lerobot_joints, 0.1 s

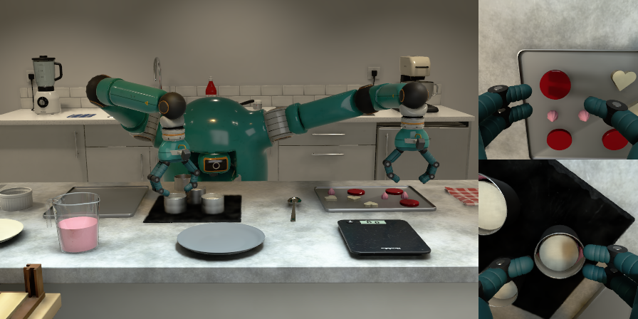R joints 141 48 -102 80 119 -82 111, 561 -70 55, 0 1 -100, 57 -82 0, 51, tips 0 -35 133, 12 33 132, -12 33 132. L joints 132 95 -102 64 -73 96 -96, 517 566 73, 1 0 -100, -2 -100 0, 54, tips 0 36 133, 12 -35 134, -12 -35 134. Torso joints 374. Base. Camera 2003 127 448, -98 -2 -21, -2 100 -1
{"right_j1.pos": 141.2, "right_j2.pos": 48.4, "right_j3.pos": -101.7, "right_j4.pos": 80.5, "right_j5.pos": 119.2, "right_j6.pos": -82.0, "right_j7.pos": 110.8, "right_grip.pos": 40, "right_thumb_x.pos": 0.0, "right_thumb_y.pos": -34.9, "right_thumb_z.pos": 132.8, "right_index_x.pos": 11.5, "right_index_y.pos": 32.9, "right_index_z.pos": 132.4, "right_middle_x.pos": -11.5, "right_middle_y.pos": 32.9, "right_middle_z.pos": 132.3, "left_j1.pos": 131.8, "left_j2.pos": 95.0, "left_j3.pos": -101.9, "left_j4.pos": 63.8, "left_j5.pos": -73.4, "left_j6.pos": 95.5, "left_j7.pos": -96.5, "left_grip.pos": 43, "left_thumb_x.pos": 0.0, "left_thumb_y.pos": 36.0, "left_thumb_z.pos": 133.3, "left_index_x.pos": 11.5, "left_index_y.pos": -35.1, "left_index_z.pos": 134.5, "left_middle_x.pos": -11.5, "left_middle_y.pos": -35.1, "left_middle_z.pos": 134.5, "t1.pos": 374.0, "forward.pos": 0.0, "left.pos": 0.0, "turn_left.pos": 0.0}

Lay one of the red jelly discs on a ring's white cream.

{"right_j1.pos": 142.2, "right_j2.pos": 48.4, "right_j3.pos": -101.0, "right_j4.pos": 79.4, "right_j5.pos": 119.8, "right_j6.pos": -83.7, "right_j7.pos": 110.4, "right_grip.pos": 42, "right_thumb_x.pos": 0.0, "right_thumb_y.pos": -34.5, "right_thumb_z.pos": 131.8, "right_index_x.pos": 11.5, "right_index_y.pos": 35.5, "right_index_z.pos": 135.1, "right_middle_x.pos": -11.5, "right_middle_y.pos": 35.5, "right_middle_z.pos": 135.0, "left_j1.pos": 131.8, "left_j2.pos": 95.0, "left_j3.pos": -101.9, "left_j4.pos": 63.8, "left_j5.pos": -73.4, "left_j6.pos": 95.5, "left_j7.pos": -96.5, "left_grip.pos": 43, "left_thumb_x.pos": 0.0, "left_thumb_y.pos": 35.5, "left_thumb_z.pos": 133.5, "left_index_x.pos": 11.5, "left_index_y.pos": -35.2, "left_index_z.pos": 134.4, "left_middle_x.pos": -11.5, "left_middle_y.pos": -35.2, "left_middle_z.pos": 134.4, "t1.pos": 374.0, "forward.pos": -0.2, "left.pos": 0.0, "turn_left.pos": 0.0}
